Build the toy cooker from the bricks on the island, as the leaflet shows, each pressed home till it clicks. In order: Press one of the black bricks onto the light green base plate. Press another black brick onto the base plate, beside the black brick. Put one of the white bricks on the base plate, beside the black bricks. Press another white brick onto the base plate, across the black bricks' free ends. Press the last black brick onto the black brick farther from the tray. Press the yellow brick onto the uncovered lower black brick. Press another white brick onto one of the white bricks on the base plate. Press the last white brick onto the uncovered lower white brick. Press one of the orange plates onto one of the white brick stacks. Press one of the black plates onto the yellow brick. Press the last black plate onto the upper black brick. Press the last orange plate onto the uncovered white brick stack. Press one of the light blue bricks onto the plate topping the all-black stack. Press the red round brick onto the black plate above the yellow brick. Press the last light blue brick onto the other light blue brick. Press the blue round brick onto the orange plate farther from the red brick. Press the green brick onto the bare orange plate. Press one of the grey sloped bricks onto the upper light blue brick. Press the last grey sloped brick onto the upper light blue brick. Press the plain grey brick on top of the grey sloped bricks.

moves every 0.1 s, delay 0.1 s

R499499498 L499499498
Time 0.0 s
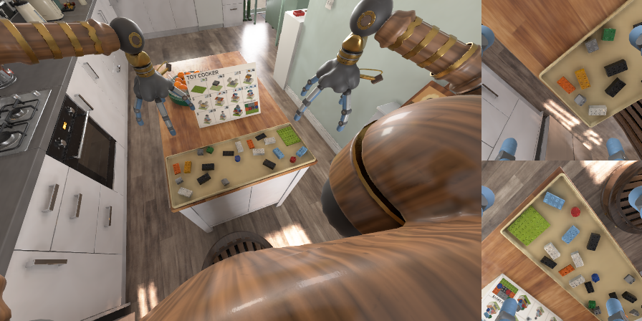C558 R578606376500600500409500459196t500390679i609500679m500609679r391500679e653559308 L420620383500600500591500542195t500610679i610500679m500390679r390500679e366527296

Ri503500499r497500499
Ri513500494r487500494
Ri523500489r477500489
Ri526500486r474500486
Ri522500486r478500486
Ri516500488r484500488
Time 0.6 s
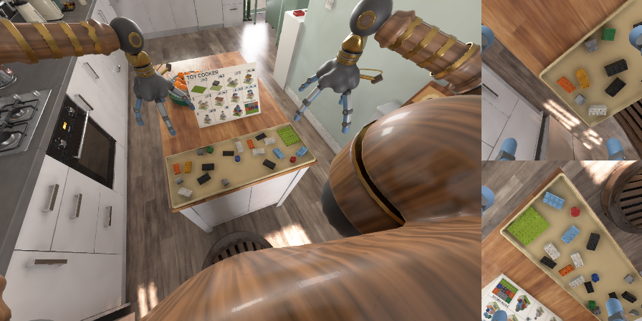C558 R578606376500600500409500459196t500390679i634500667m500609679r366500667e653559308 L420620383500600500591500542195t500610679i610500679m500390679r390500679e366527296

hold
hold
Rt500501500
R497500498500498500500t500505500m500495500e498495504 L496501495
R495501497500496500500m500493500e499490502 L491502491
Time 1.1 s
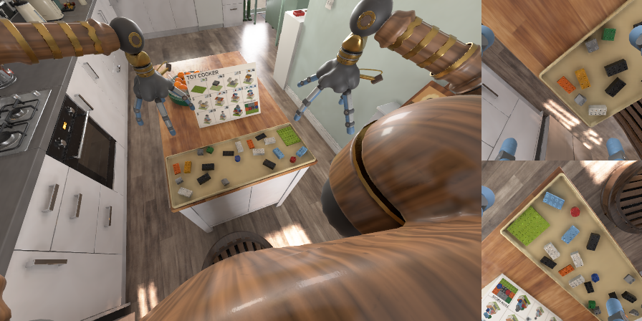C558 R578606376500600500409500458196t500391679i646500658m500609679r354500658e653560308 L420620383500600500591500541195t500610679i610500679m500390679r390500679e366527296

R491503495501494500500t500505500m500496500 L483504485
R488504494501492500500t500506500m500496500 L476506479
R484506494500489500500t500508500m500496500 L470508474e479499478
R481509493500486500500t500504500m500493500 L466511470e477499473
R477511492500483500500t500507500m500496500 L463512467e476501470
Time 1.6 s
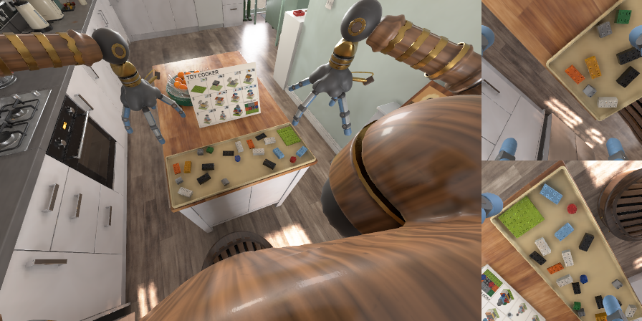C558 R572610374500600500417500444179t500402679i646500658m500600679r354500658e652558310 L408623373500600500591500541195t500610679i610500679m500390679r390500679e358527287

R475512491500481500500t500503500m500495500 L462513466e476503468
R473513491500480500500t500507500 L462511466e478503468
R472514490500480500500t500507500m500494500 L462512466e479504466
R471514489500479500500t500505500m500496500 L461512466e481504466
R471514489500479501500t500502501i499500501m500490501r501500501 L461511466e482504465
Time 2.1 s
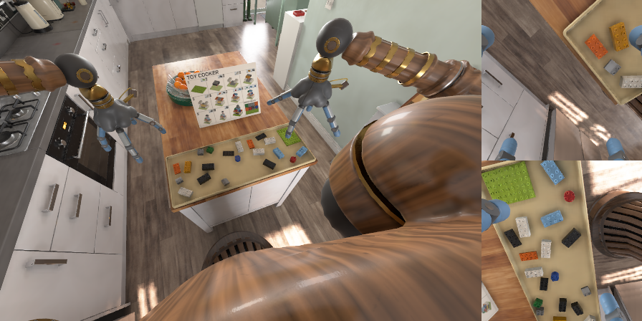C558 R558617370500600500443500418163t500411679i646500658m500593679r354500658e648563319 L388630356500600500591500541195t500610679i610500679m500390679r390500679e345527268

R472514490500479501500t500496500i500500499m500500499r500500499 L462511466e484504466
R472514490500479500500t500502499m500496499 L462512466e486504466
R471514490500479500500t500508499m500493499 L462512467e487505465
R471514490500479500500t500511500m500488500 L462512467e488506465
R472513490501479501500t500510500m500494500 L462512466e490506466
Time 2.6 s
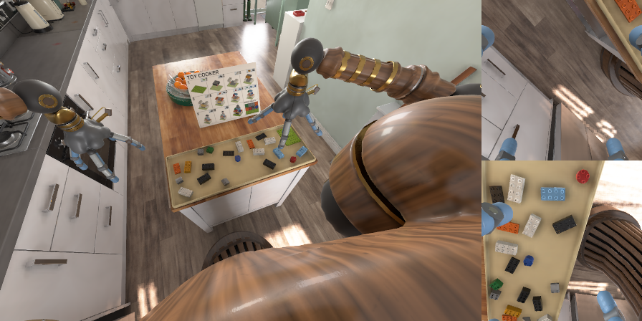C558 R542625366500600500480500402150t500415679i641500662m500585679r359500662e641568332 L367637338500600500591500541195t500610679i610500679m500390679r390500679e336529247

R472514490500479501500t500507500m500495500 L461512466e491507465
R472514490500479500500m500495500 L462512466e493507467
R472514490500479500500t500504500m500495500 L463512467e494507467
R472514491500479501500t500506500m500495500 L463512467e495508468
R472514490500479501500t500507500m500495500 L463511467e497506470
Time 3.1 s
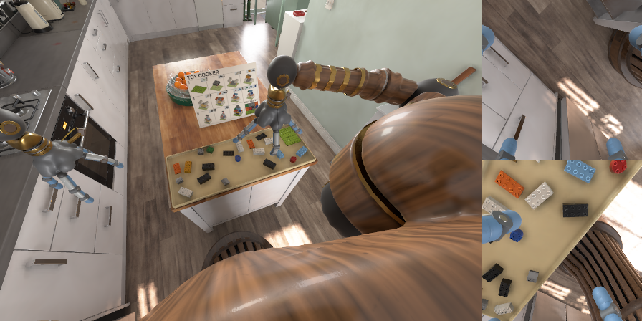C558 R527634361500600500521500402131t500425679i641500662m500576679r359500662e630572345 L346644320500600500591500541195t500610679i610500679m500390679r390500679e332532227

R473514490501479501500t500503500m500495500 L464511468e498507472
R473514490500479500500t500504500m500493500 L467510471e498509474
R473514491500479500500t500505500m500495500 L475507477e499506482
R472515491500479501500t500507500m500493500 L484505485e500502490
R473515491500479501500 L493502493e500501497
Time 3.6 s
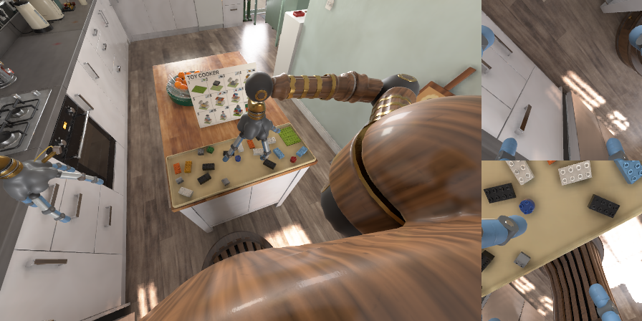C558 R512642357501600500558499419115t500433679i641500662m500568679r359500662e617576357 L329650306501600500591499541195t500610679i610500679m500390679r390500679e331535211

R474514491500479501500t500505500m500493500 Le499502501
R474514491500479501500t500505500 L501498499
R473514491500479501500t500505500m500493500
R473514490501479501500t500505500
R473514490501479501500t500505500m500493500
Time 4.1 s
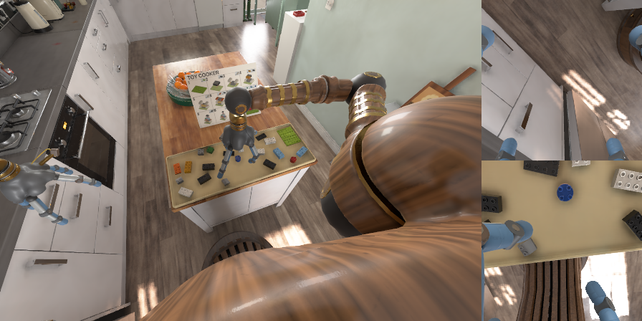C558 R496650352500600499586500448099t500441679i641500662m500559679r359500662e601580366 L328650305500600500591500542195t500610679i610500679m500390679r390500679e331536210

R473514491500479500500t500505500
R473514491500479500500t500507500m500493500
R473514491500479501500e467510509
R474515491500479501500t500505500m500495500e470509508
R474514491500479501500t500505500m500495500e467507507
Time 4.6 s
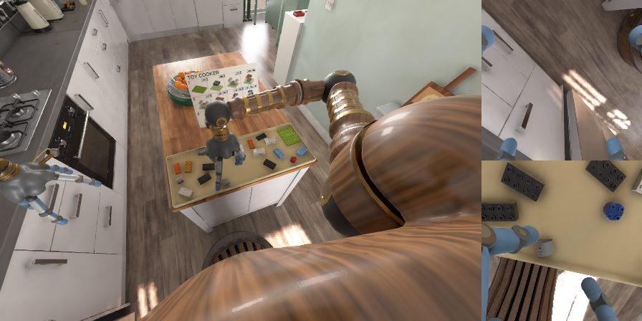C558 R481658347501600500599499487082t500450679i641500662m500551679r359500662e582583373 L328650305500600500591500542195t500610679i610500679m500390679r390500679e331535210

R473514491500479501500t500505500m500495500e467504507
R473514491500479501500t500504500m500495500e468503506
R474514491500479501500t500505498i505500496m500493498r495500496e468504504
R475513491500480501500t500512496i502500499m500483495r498500499
R476513491500481501500t500502499i505500495m500497499r495500495
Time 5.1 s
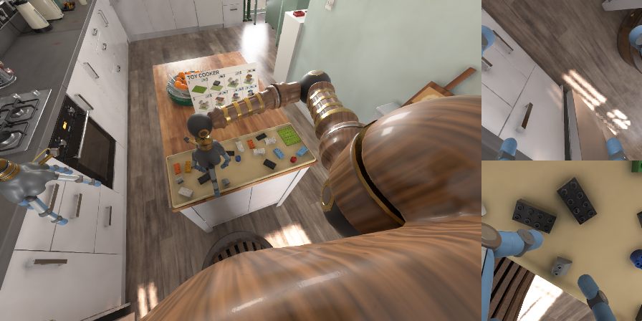C558 R465667342501600500596499527066t500457678i641500662m500543678r359500662e564585377 L328650305500600500591500542195t500610679i610500679m500390679r390500679e331535210

R479511492500483501500t500505499i501500499m500493498r499500499
R482509493500486501500t500493503i504500497m500508503r496500497
R486507495500489501500t500495502
R490506496500491501500
R493504497500493501500
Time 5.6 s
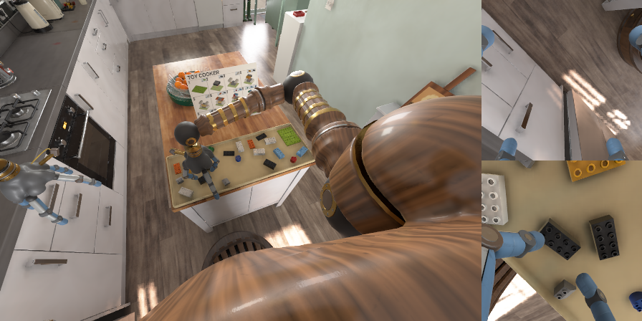C558 R455672339501600499585500552065t500457679i645500658m500542678r355500658e551586378 L328650305500600500591500542195t500610679i610500679m500390679r390500679e331535210

R496502498500496501500
R499501499500498500500i502500498r498500498
hold
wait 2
R501499499
hold
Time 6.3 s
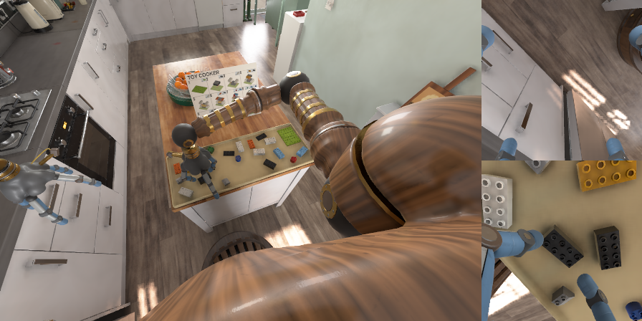C558 R453674339501600499582500557067t500456679i644500659m500543679r356500659e548586378 L328650305500600500591500542195t500610679i610500679m500390679r390500679e331535210

R502498499 L502498499
L503498499
R502499499
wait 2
R501505500501500501500
R502511500
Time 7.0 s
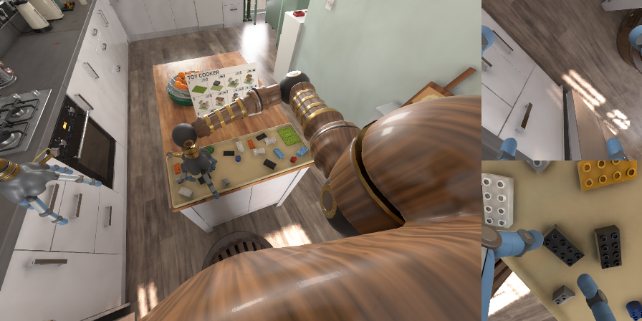C558 R453673338501600499582500557067t500456679i644500659m500543679r356500659e548586378 L329650305500600500591500542195t500610679i610500679m500390679r390500679e331535210

R502514500
R502513500
R502512500
R501510499
R501507499
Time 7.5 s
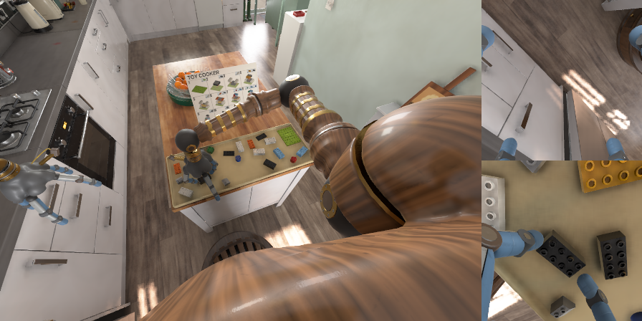C558 R453680339500600500582500557067t500456679i644500659m500543679r356500659e548589377 L329650305500600500591500542195t500610679i610500679m500390679r390500679e331535210

R502504499
R502502500
hold
hold
R501499499t500503500i502500498m500498500r498500498
Rt500505500m500495500
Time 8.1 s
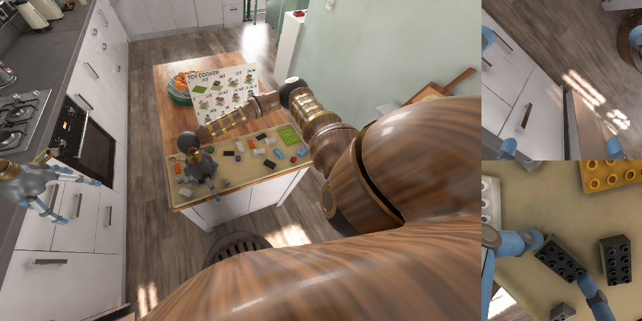C558 R453683339500600500582500557067t500456679i644500659m500543679r356500659e548591377 L329650305500600500591500542195t500610679i610500679m500390679r390500679e331535210

hold
Rt500505500m500495500
Rt500501499i502500498m500499499r498500498
Ri501500499r499500499
Rt500500499
Ri501500499
hold
R501498500t500502500m500497500r499500499
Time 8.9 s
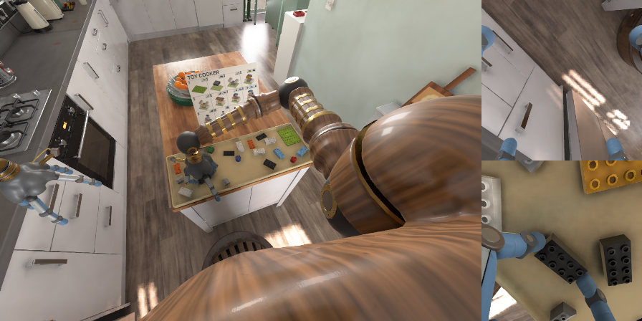C558 R453683339500600500582500557062t500460679i641500662m500541679r358500661e548591377 L329650305500600500591500542195t500610679i610500679m500390679r390500679e331535210

R501494500i500500499m500496499r501500500e501501500
R503488500500501500500t500503499i499500501r501500501
R509483504500504500500i499500501m500495499r501500501
R517481509500507500500t500504499
R529485516500512500500t500503499i500500499
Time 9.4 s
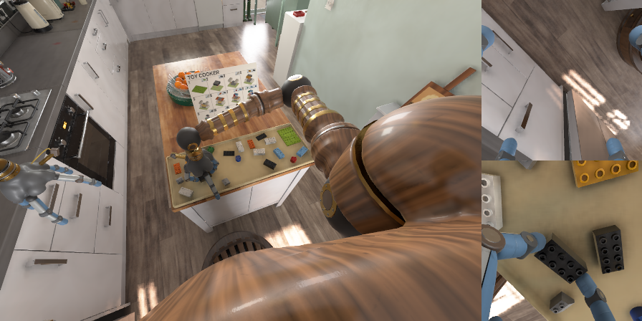C558 R455677340500600500584500554060t500460679i639500664m500540679r361500664e550589377 L329650305500600500591500542195t500610679i610500679m500390679r390500679e332535210

R539491522500516500500i499500500r501500500
R544495525500518500500
R546496526500519500500i494500504e553499491
R545496526500519500500r505500503e551500488
R545496526500519499500e548499486
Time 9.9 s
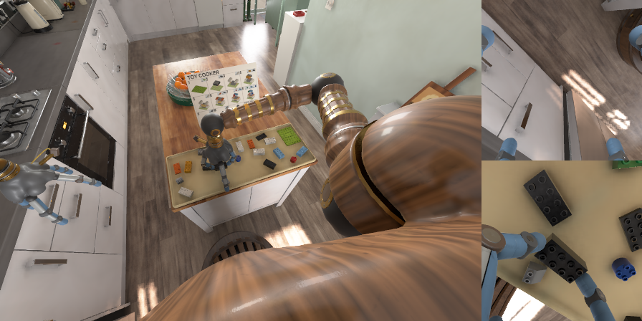C558 R476673353499600500597501525060t500460679i635500666m500540679r363500664e575586375 L329650305500600500591500542195t500610679i610500679m500390679r390500679e331535209

R545497526500519499500
R545498526500519499500
R545499526500519500500
R546499526500519500500
R546499526500519499500
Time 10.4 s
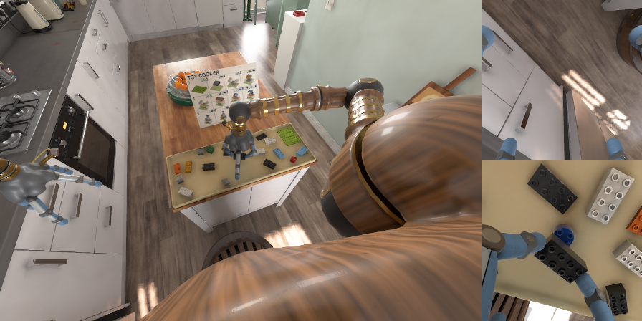C558 R501672367499600500599501489060t500460679i632500668m500540679r367500667e602584365 L328650305500600500591500542195t500610679i610500679m500390679r390500679e331535209

R545499526500519499500e534499478
R544500526501519500500
R545500526501518500500
R545499526500518499500
R545500526500519499500
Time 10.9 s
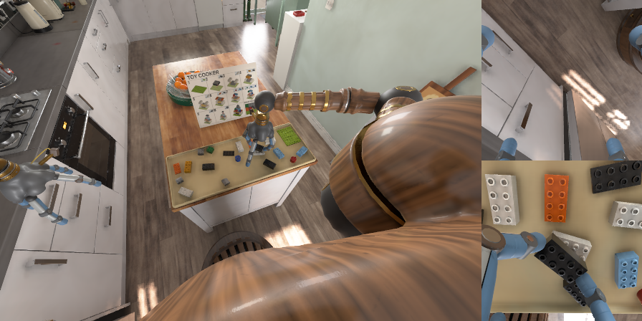C558 R525672382500600500589501454060t500460679i632500668m500540679r367500668e622582351 L328650305500600500591500542195t500610679i610500679m500390679r390500679e331535210

R545500526500519500500
R545499526500519500500e519501480
R545499526501519499500e516502482
R544500526501519499500
R544501526501519499500
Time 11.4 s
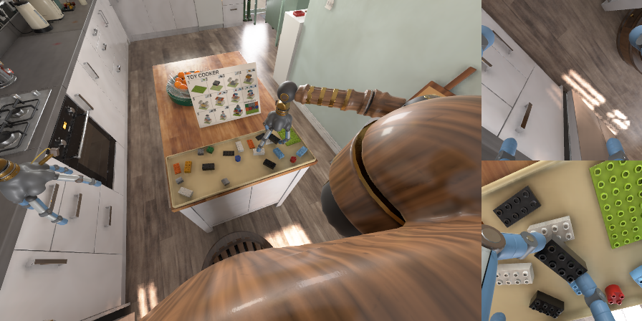C558 R549672396500600500567500426060t500460679i632500668m500540679r367500668e633582340 L328650305500600500591500542195t500610679i610500679m500390679r390500679e331535210

R543502525501518500500
R539503522500516500500
R534504519500514499500 L500499499
R524507514501511499500
R516511509501507500500
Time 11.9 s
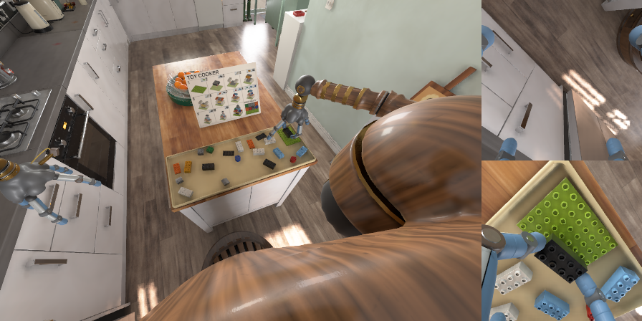C558 R570674409500600500541500409060t500460679i632500668m500540679r367500668e638582333 L328649305500600500591500542195t500610679i610500679m500390679r390500679e330535210

R509512504501504500500
R504509501
R501504499
hold
hold
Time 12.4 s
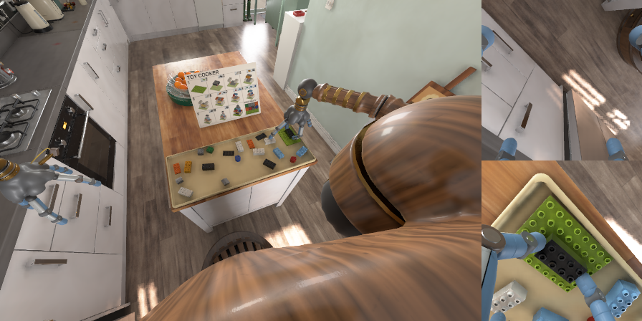C558 R573679411500600500536500407060t500460679i632500668m500540679r367500668e638584332 L328649305500600500591500542195t500610679i610500679m500390679r390500679e331535210

hold
R499501499
R499503499499499500500
R499502499
hold
R500500499
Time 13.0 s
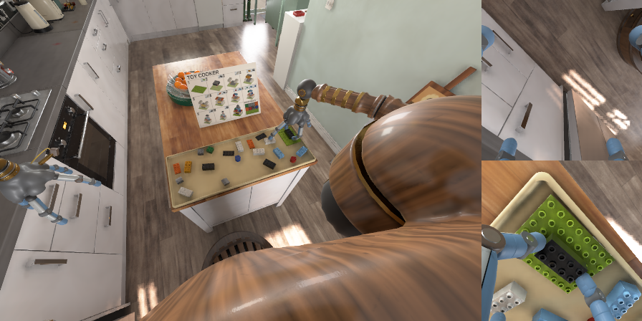C558 R573680411500600500537500407060t500460679i632500668m500540679r367500668e638585333 L328649305500600500591500542195t500610679i610500679m500390679r390500679e331535210

R500501499
Re498505501
hold
hold
hold
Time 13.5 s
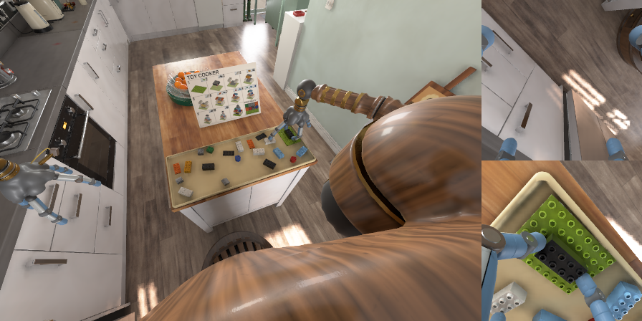C558 R573680411500600500537500407060t500461679i632500668m500540679r367500668e638586333 L328649305500600500591500542195t500610679i610500679m500390679r390500679e331535210

hold
hold
R500500499
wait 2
Rt500501500m500497499
Rt500499500m500499500
Rm500501500
Rt500498500m500502500
R500500499t500498500m500503500
Rt500497500m500503500
Rt500492500i506500496m500508500r495500496
Rt500491500i510500493m500509500r491500493
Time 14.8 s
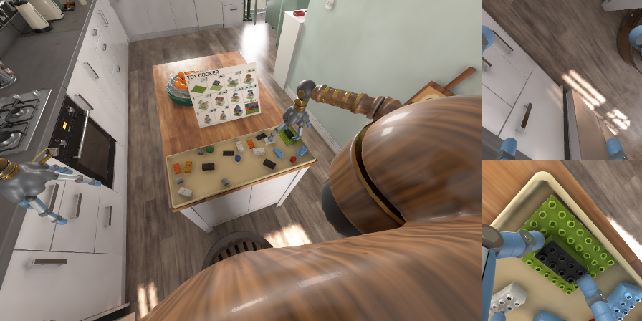C558 R573680411500600500537500407066t500458679i632500668m500543679r367500668e638586333 L328649305500600500591500542195t500610679i610500679m500390679r390500679e331535210

Ri511500492r490500493
Ri508500493r491500494
Ri505500496r495500496
Ri503500497r498500498
Ri502500498r499500499
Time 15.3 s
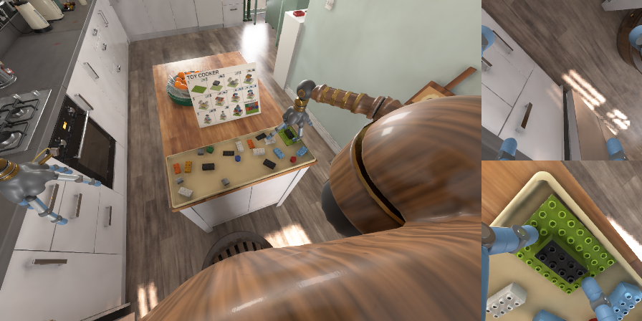C558 R573680411500600500537500407084t500449679i644500659m500552679r355500658e638586333 L328649305500600500591500542195t500610679i610500679m500390679r390500679e331535210

Rr497500497
Ri504500496r497500497
R500498499i505500496r495500496
hold
Rr495500496
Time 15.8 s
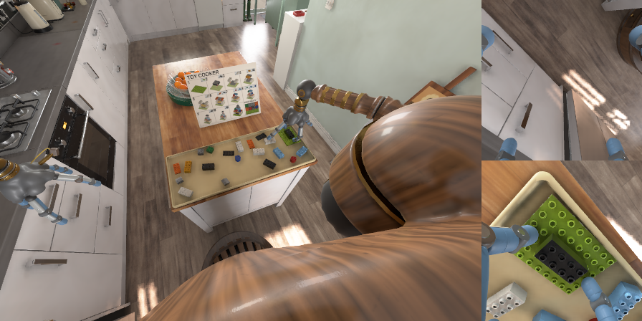C558 R573680411500600500537500407084t500449679i643500660m500552679r358500662e638586333 L328649305500600500591500542195t500610679i610500679m500390679r390500679e331535210

Ri501500499
Rr499500499
hold
R501496499
R501490499
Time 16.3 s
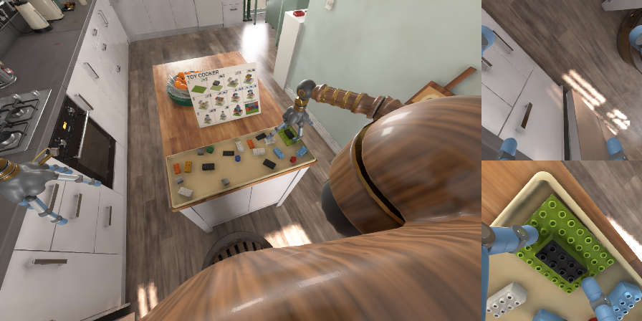C558 R573680411500600500537500407084t500449679i646500658m500552679r354500658e638586333 L328649305500600500591500542195t500610679i610500679m500390679r390500679e331535210

R500482499500498500500t500501500m500499500
R500474499500495500500
R500476499500489500500
R500489499500481500500t500503499i498500502m500494498r502500502
R500498499500480500500t500502500i500500499m500497500r500500499
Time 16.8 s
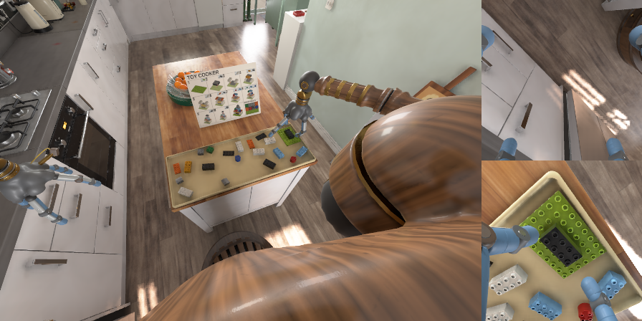C558 R573670411500600500548500412082t500450679i646500658m500551679r354500658e639580333 L328649305500600500591500542195t500610679i610500679m500390679r390500679e331535210

R500500500500487500500t500505500m500495500
R501500499500492500500m500496501
R501500499500493500500t500504500i503500497m500495500r497500497
R500500499500493500500t500505500m500495500
R500500499500493500500m500494500
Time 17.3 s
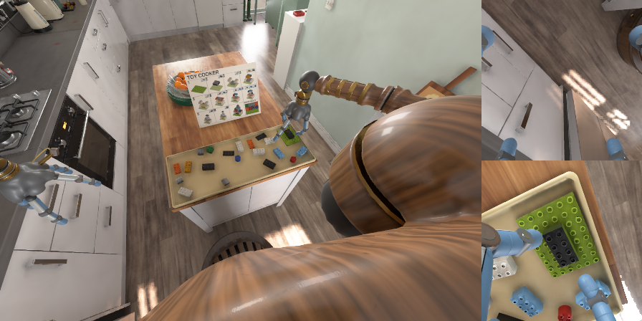C558 R573670411501600500567500426069t500455679i641500662m500544679r359500662e639578333 L328649305500600500591500542195t500610679i610500679m500390679r390500679e331535210

R500500499500493500500t500509500m500495500
R500499499500493500500t500504500m500495500
R500499499500493500500t500508500i504500496m500494500
R501500499500493500500m500495500
R501500499501494500500t500509500m500494500
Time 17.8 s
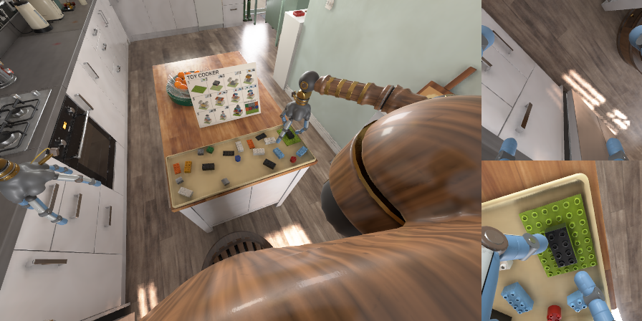C558 R573671411501600500576499435052t500465679i642500661m500536679r358500661e639577334 L328649305500600500591500542195t500610679i610500679m500390679r390500679e331535210

R500500499501494500500t500505500m500494500
R500500499500494500500t500505500m500494500
R500500499500494500500t500505500m500494500
R500500499500495500500m500494499
R500500499500495501500t500505500m500494500
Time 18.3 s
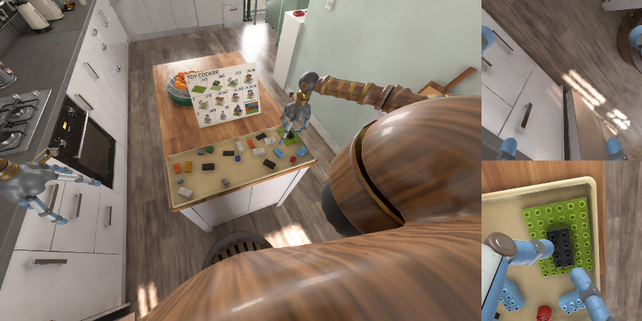C558 R573671411501600500583499445035t500474679i641500662m500528679r358500661e639576334 L328649305500600500591500542195t500610679i610500679m500390679r390500679e331535210

R500500499500495501500t500505500m500494500
R501501499500496500500t500505500m500495500e498503502
R501501499500496500500t500505500m500494500e498503502
R500501499500496500500t500505500m500494500e498503502
R500501499500497500500t500505500m500494500
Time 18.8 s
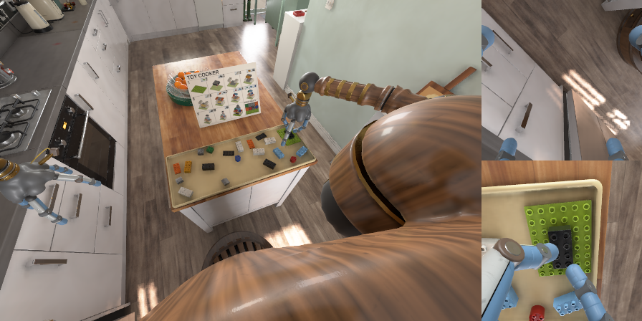C558 R573672411500600500588500452020t500481679i641500662m500520679r358500661e639577334 L328649305500600500591500542195t500610679i610500679m500390679r390500679e331535210

R500501499500497500500t500505500m500494499
R500501499500497500500t500505500m500494499
R500501499500497500500t500505500m500494500
R500501499500497500500t500505500m500495500
R500502498500497500500t500505500m500495500
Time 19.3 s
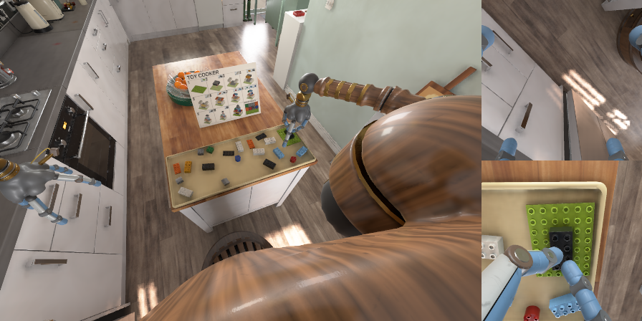C558 R573673411500600500590500457004t500489679i641500662m500512679r358500661e639578334 L328649305500600500591500542195t500610679i610500679m500390679r390500679e331535210

R501501498500498500500t500502500m500498499r496500496
R501500499t500503498i503500497m500494497r498500498
Rt500504498i501500499m500494497r501500500
Ri499500500r501500501
Ri499500500r501500500
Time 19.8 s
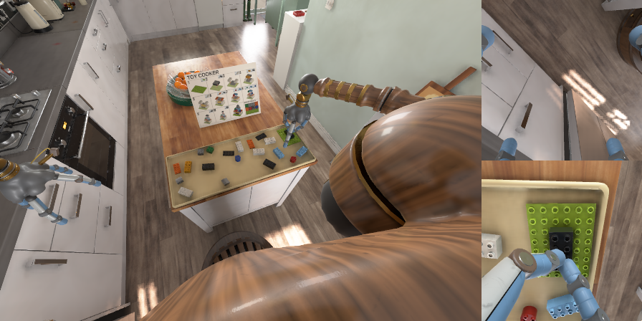C558 R573674411500600500591500459000t500492679i639500664m500508679r362500664e638578334 L328649305500600500591500542195t500610679i610500679m500390679r390500679e331535210

R500501499501499500500t500503498r499500499
R499504499i503500498
R499506499i504500497r498500498
R500506499
R500506499
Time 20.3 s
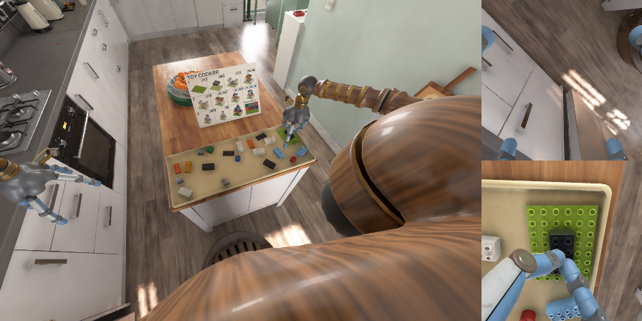C558 R572676411500600500592500460000t500492679i636500666m500508679r366500668e638579334 L328649305500600500591500542195t500610679i610500679m500390679r390500679e331535210

R500508499
R501511498
R502513498
R502514499m500495498
R502514498
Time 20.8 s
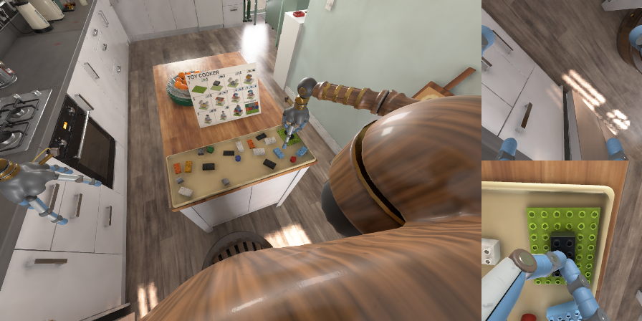C558 R572677412500600501592501460000t500495677i636500666m500509679r368500669e638580335 L328650305500600500591500542195t500610679i610500679m500390679r390500679e331535211

R502515498
hold
R502512498
R503508498
R503501498
R502494498
